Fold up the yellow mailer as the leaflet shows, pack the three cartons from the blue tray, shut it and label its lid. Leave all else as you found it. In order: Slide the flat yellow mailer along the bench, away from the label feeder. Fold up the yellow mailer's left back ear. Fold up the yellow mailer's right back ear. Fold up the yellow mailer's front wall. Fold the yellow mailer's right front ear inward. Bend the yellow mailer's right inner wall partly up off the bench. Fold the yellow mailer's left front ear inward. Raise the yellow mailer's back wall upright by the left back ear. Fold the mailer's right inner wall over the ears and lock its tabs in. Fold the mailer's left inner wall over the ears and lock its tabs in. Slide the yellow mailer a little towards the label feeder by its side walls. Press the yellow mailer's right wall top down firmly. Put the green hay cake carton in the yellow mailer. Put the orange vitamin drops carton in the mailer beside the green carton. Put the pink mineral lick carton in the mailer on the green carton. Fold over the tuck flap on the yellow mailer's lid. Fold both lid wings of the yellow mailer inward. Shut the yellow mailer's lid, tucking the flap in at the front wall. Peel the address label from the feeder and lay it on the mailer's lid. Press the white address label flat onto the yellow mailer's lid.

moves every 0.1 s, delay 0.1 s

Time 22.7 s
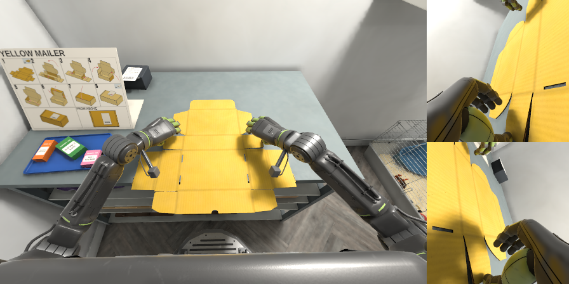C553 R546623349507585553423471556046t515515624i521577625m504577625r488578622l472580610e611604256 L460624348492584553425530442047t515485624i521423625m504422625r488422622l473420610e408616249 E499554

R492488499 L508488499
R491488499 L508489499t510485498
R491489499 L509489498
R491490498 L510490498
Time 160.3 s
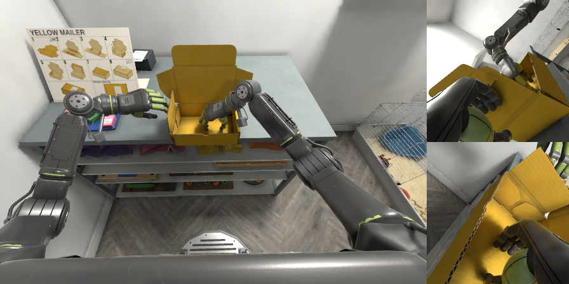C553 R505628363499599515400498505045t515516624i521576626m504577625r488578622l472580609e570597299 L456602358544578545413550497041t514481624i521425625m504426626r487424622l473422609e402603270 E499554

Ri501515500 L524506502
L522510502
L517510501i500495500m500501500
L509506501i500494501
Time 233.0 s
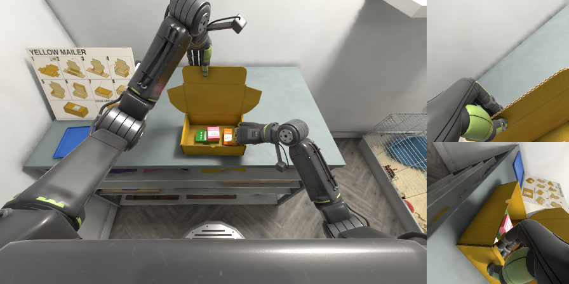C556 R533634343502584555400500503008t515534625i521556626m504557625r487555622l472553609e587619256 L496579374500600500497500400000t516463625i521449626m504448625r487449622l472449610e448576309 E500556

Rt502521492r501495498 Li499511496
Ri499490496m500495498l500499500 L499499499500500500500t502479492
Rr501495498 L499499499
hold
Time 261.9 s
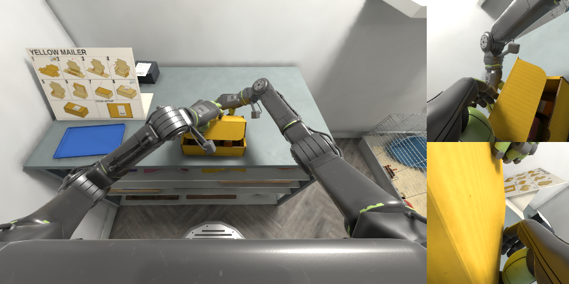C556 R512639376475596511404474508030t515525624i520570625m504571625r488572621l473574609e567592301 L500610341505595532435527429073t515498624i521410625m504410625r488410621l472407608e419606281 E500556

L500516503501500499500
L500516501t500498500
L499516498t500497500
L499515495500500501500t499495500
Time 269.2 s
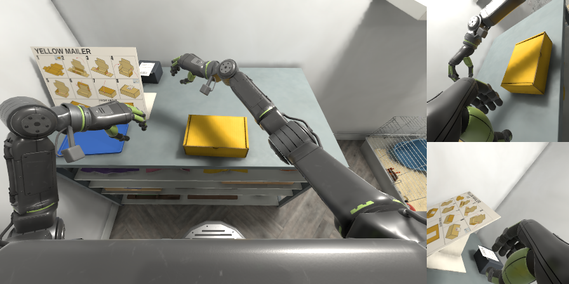C556 R471599392442575534435433537026t515527624i521567625m504568625r488568621l473570609e553586305 L442599325504597522425518437041t515481625i521425625m504424625r488424622l472422609e402610253 E500556

R520498497500503501500 B504505513
R523499498500503500500 B504505514
R524499496500503500500 B505505516
R526499495500503500500 B505506517
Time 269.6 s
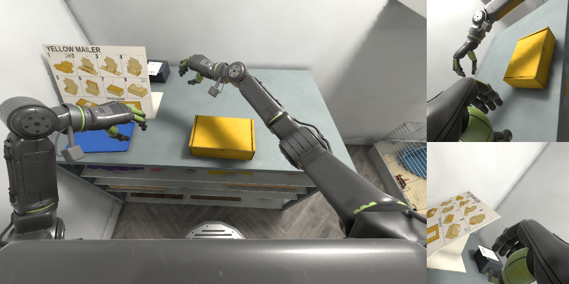C556 R480599392444575536437433540026t515527624i521567625m504568625r488568621l473570609e561589303 L442599325504597522425518437041t515481625i521425625m504424625r488424622l472422609e401610253 E500556

R529499496500503500500 B505506518
R530498495500504500500 B506506519
R531499494500504501500 B506507521
R533499494500504501500e527504490 B506508522
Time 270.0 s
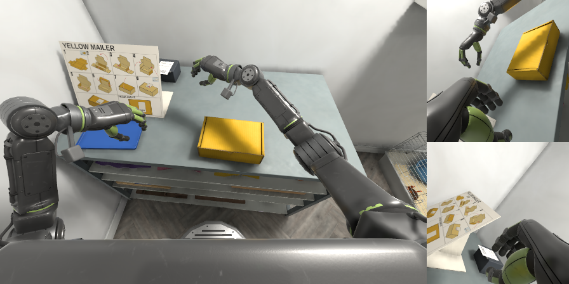C556 R492599390446575539439434543026t515527624i521567625m504568625r488568621l473570609e571592300 L442599325504597522425518437041t515481625i521425625m504424625r488424622l472422609e401610253 E500556

R533499493500505500500 B507508522
R533499491500505500500 B507507522
R534500491500504500500 B507508523
R536499491500504500500 B507508524
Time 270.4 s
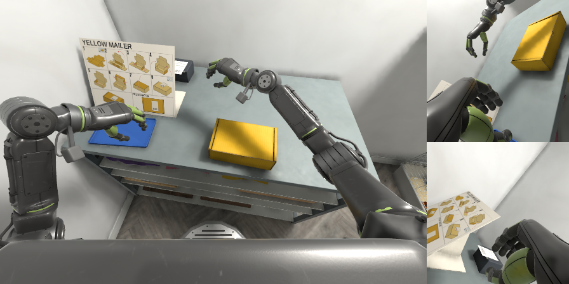C556 R506599388449574543443433547026t515527624i521567625m504568625r488568621l473570609e584595294 L442599325504597522425518437041t515481625i521425625m504424625r488424622l472422609e401610253 E500556

R535499490500505500500 B507508524
R534499489500505500500 B507508524
R534499488500505500500 B507508523
R533499489500504500500 B507508523
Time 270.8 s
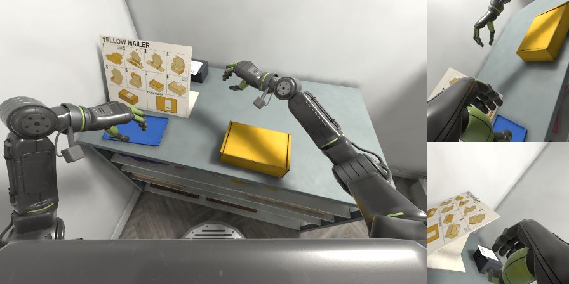C556 R521599384452574547446433551026t515527624i521567625m504568625r488568621l473570609e595596287 L442599325504597522425518437041t515481625i521425625m504424625r488424622l472422609e401610253 E500556

R533500488500504500500 B507508523
R533500487500505500500 B507508523
R531499487499505500500 B507507522
R529499487500504500500 B506507521
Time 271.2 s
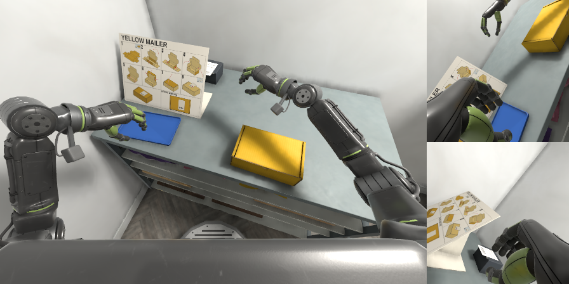C556 R536599379456574550450433555026t515527624i521567625m504568625r488568621l473570609e605596278 L442599325504597522425518437041t515481625i521425625m504424625r488424622l472422609e401610253 E500556

R528500487500504500500e520493481 B506507520
R527499487500504500500 B506507519
R524499488500503500500 B506506519
R522500489500503501500 B505506517
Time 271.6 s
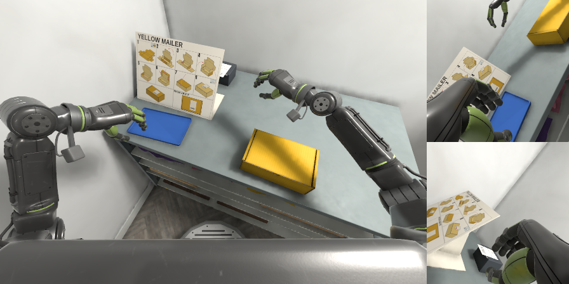C556 R549599373459574553453433558026t515527624i521567625m504568625r488568621l473570609e614593269 L442599325504597522425518437041t515481625i521425625m504424625r488424622l472422609e401610253 E500556

R521499489500503500500 B505505516
R519498489500503500500 B504505514
R516499490500502500500 B504504512
R514500491500502500500 B503504511
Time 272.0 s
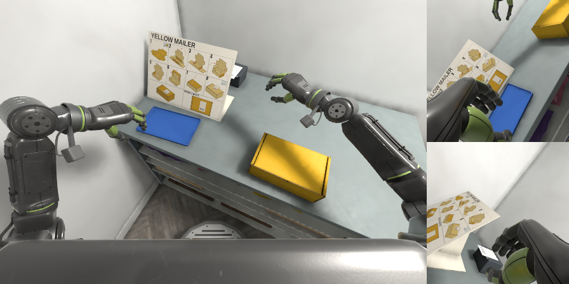C556 R557598369461574555456433560026t515527624i521567625m504568625r488568621l473570609e619590262 L442599325504597522425518437041t515481625i521425625m504424625r488424622l472422609e401610253 E500556

R512499493500502500500 B503503510
R510499494 B502502508
R507499495500501500500 B502502505
R505499496 B501502504
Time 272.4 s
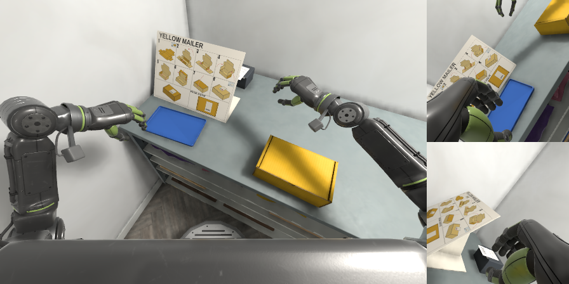C556 R564599366463574556458433561026t515527624i521567625m504568625r488568621l473570609e623588257 L442599325504597522425518437041t515481625i521425625m504424625r488424622l472422609e401610253 E500556

R503499497
hold
hold
hold
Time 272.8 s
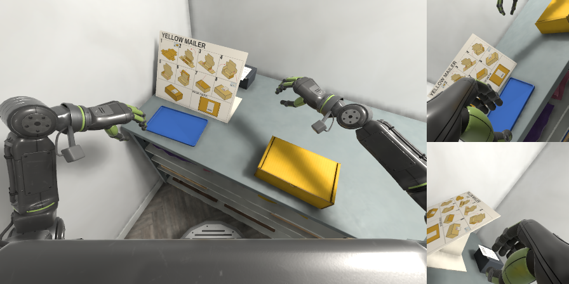C556 R565599365463574556458433562026t515527624i521567625m504568625r488568621l473570609e624587256 L442599325504597522425518437041t515481625i521425625m504424625r488424622l472422609e401610253 E500556

hold
hold
E499499
E489486
E470463
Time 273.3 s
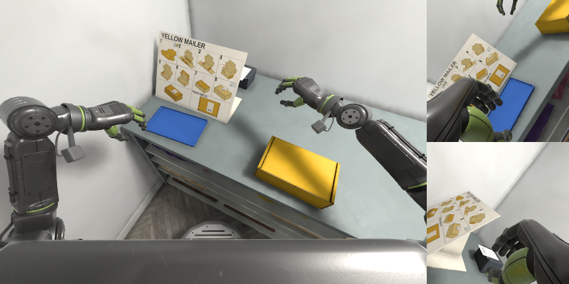C555 R565599365463574556458433561026t515527624i521567625m504568625r488568621l473570609e624587256 L442599325504597522425518436041t515481625i521425625m504424625r488424622l472422609e401610253 E500556

E453442
E450439
E465456
hold
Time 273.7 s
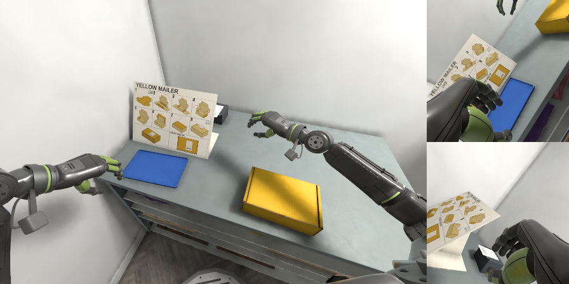C543 R539603371453574548448433553026t515527624i521567625m504568625r488568621l473570609e617591274 L426604309500597522438518424041t515481625i521425625m504424625r488424622l472422609e398614231 E489543

hold
hold
hold
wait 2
R493503513501501501500
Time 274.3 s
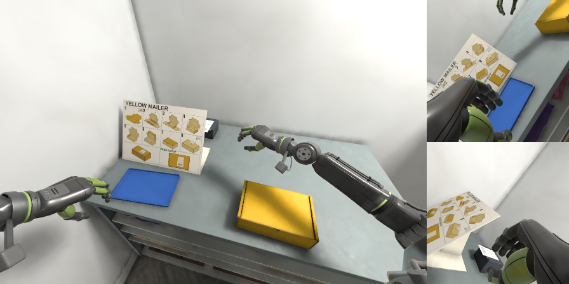C540 R534605372451574546446433551026t515527624i521567625m504568625r488568621l473570609e615593278 L422605306499597522441518421041t515481625i521425625m504424625r488424622l472422609e398616226 E487540

R486507527502502502500
R482509532502502502500
R482508532502502501500
R482508531502502501500
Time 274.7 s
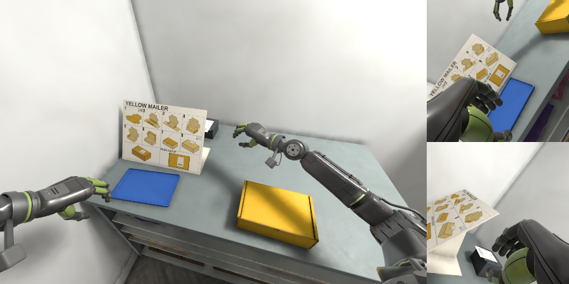C540 R529607382451572549449431551026t515527624i521567625m504568625r488568621l473570609e606599285 L422605306499597522441518421041t515481625i521425625m504424625r488424622l472422609e398616226 E487540

R483508530502502502500
R484508530502503502500
R484507531503503502500
R483507532503502502500
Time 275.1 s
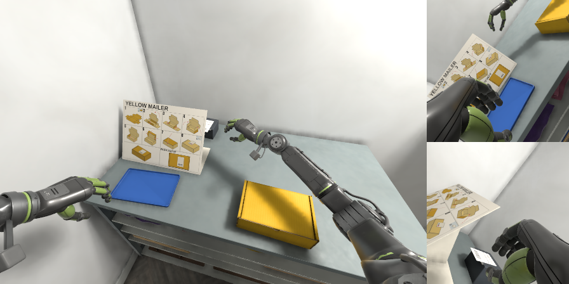C540 R522612396450570552452428550026t515527624i521567625m504568625r488568621l473570609e591604294 L423605305499597522441518421041t515481625i521425625m504424625r488424622l472422609e399616226 E487540

R484507529502502501500
R491504516
R498501504501501500500
hold
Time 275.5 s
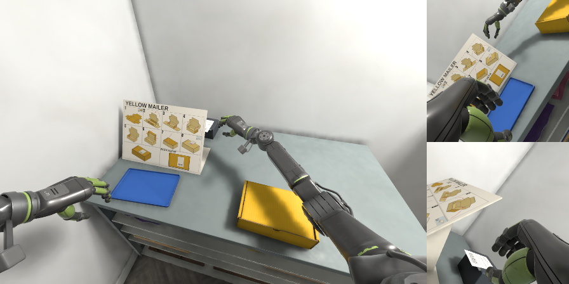C540 R515615408450567555454426550026t515527624i521567625m504568625r488568621l473570609e577605300 L423605305499597522441518421041t515481625i521425625m504424625r488424622l472422609e399616226 E487540

hold
hold
R503499499 B500500501
R507499498500501500500 B501501503
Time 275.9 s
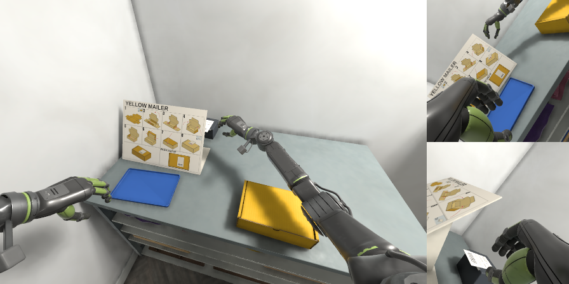C540 R516615408451567555455426550026t515527624i521567625m504568625r488568621l473570609e576606301 L423605305499597522441518421041t515481625i521425625m504424625r488424622l472422609e399616226 E487540

R511498496 B502502506
R514499496500502500500 B503503509
R518499495500503500500 B504504511
R522499494500503500500 B504505513
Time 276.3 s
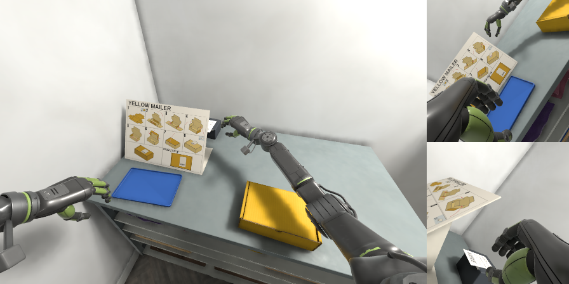C540 R520615407452567556456426550026t515527624i521567625m504568625r488568621l473570609e579606299 L422605305499597522441518421041t515481625i521425625m504424625r488424622l472422609e398616226 E487540

R525499494500503500500 B504505515
R528499492500503500500 B505506516
R532499491500503500500e522499487 B506506518
R533499491500504501500 B506507519
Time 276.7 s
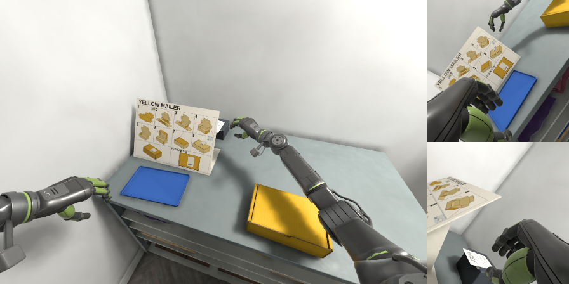C540 R531615405454567559458426552026t515527624i521567625m504568625r488568621l473570609e587607294 L423605305499597523441518421041t515481625i521425625m504424625r488424622l472422609e399616226 E487540

R534500490500504501500 B506507521
R536500487500505500500 B507508522
R537499486500505500500 B507508522
R538499486500504500500 B507508523
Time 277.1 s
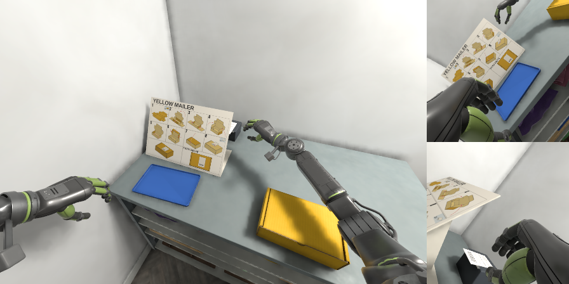C540 R546615400458567562462425555026t515527624i521567625m504568625r488568621l473570609e596607287 L422605305499597522441518421041t515481625i521425625m504424625r488424622l472422609e398616226 E487540

R537499486500504500500 B507508523
R537499485500505500500 B507508523
R536499485500505500500 B507507522
R535499485500504500500e516495480 B507507522
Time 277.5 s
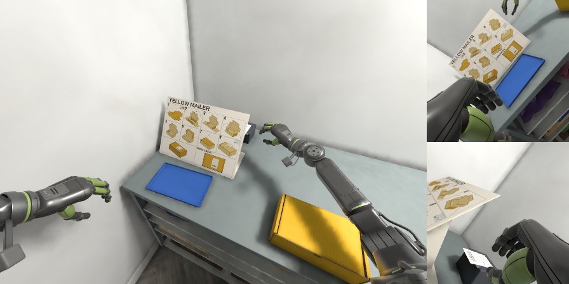C540 R561615395462567564466425557026t515527624i521567625m504568625r488568621l473570609e603606278 L422605306499597522441518421041t515481625i521425625m504424625r488424622l472422609e398616226 E487540

R534500485500504500500e515495480 B507507521
R531499485500504500500e511498481 B506507520
R528499485499504500500e509499481 B506507519
R525499486500504500500e507499483 B505506516
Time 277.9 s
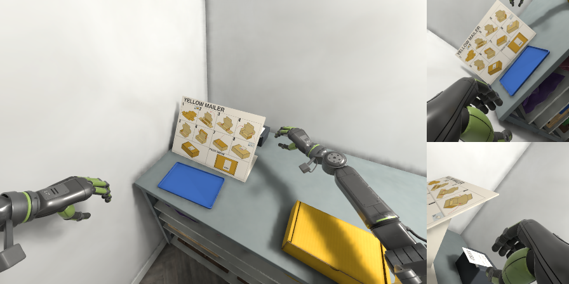C540 R579615388466567567470425559026t515527624i521567625m504568625r488568621l473570609e610605268 L422605306499597522441518421041t515481625i521425625m504424625r488424622l472422609e398616226 E487540

R523499487500503499500e505500485 B505505515
R520499488500503500500e504500487 B504504513
R517500490500502500500 B503504511
R513499492500501500500 B503503509
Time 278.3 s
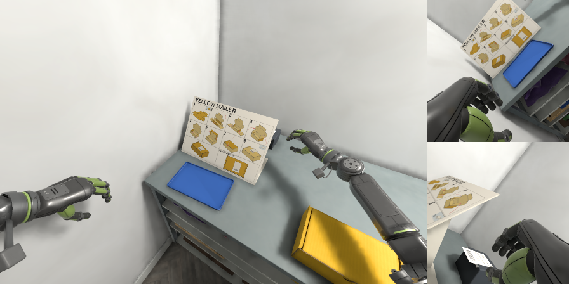C540 R589615383470567568473426561026t515527624i521567625m504568625r488568621l473570609e613605261 L422605306499597523441518421041t515481625i521425625m504424625r488424622l472422609e398616226 E487540

R509498493500501500500 B502502507
R505499496500501500500 B501501504
hold
hold
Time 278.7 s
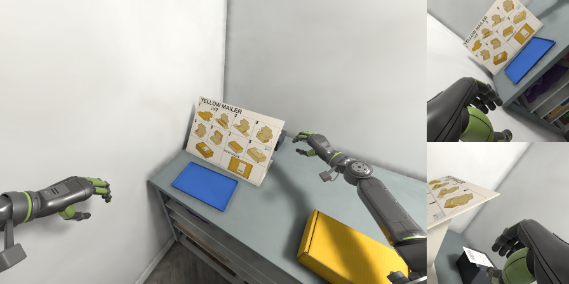C540 R593615380471567569474426562026t515527624i521567625m504568625r488568621l473570609e614605258 L422605306499597522441518421041t515481625i521425625m504424625r488424622l472422609e399616226 E487540

R494506507501500500500
R487514516
R483518519502500501500
R483517519
